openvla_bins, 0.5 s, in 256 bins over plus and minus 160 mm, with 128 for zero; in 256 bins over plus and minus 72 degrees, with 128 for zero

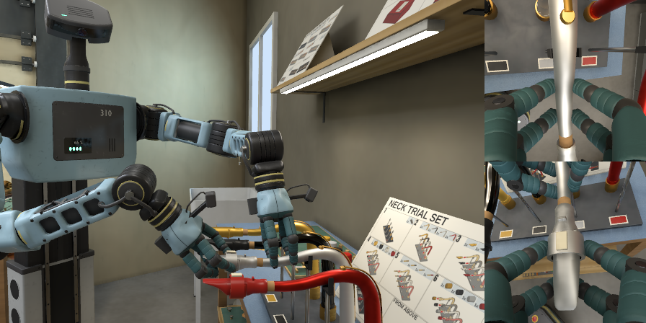R -39 198 692, 67 70 25, 9 26 -96, 29, tips 19 -21 129, 19 23 130, -19 4 124, -19 -5 124. L 77 186 702, 15 98 -16, 7 -17 -98, 12, tips 19 13 130, 19 -15 130, -19 -14 131, -19 12 130. Base. Camera 427, 1 -100 -7

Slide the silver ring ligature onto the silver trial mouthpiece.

126 128 128 128 128 128 32 127 109 140 129 154 160 128 146 146 128 111 147 131 127 129 128 128 128 0 128 145 140 128 105 150 128 105 150 128 150 149 128 128 128
